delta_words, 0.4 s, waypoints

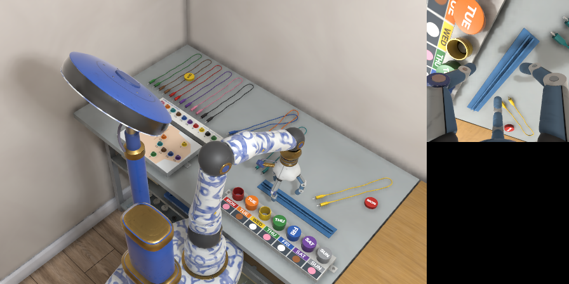R 264 1407 1113, -2 100 -1, 64 1 77, 87, tips 0 -51 146, 44 25 146, -44 25 146. Base. Camera 1487, 1 73 69, 100 -2 0

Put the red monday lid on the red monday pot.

R right 156 down 1 near 1 ccw 8 open 2t500499500i501500500m499500500 B500500500
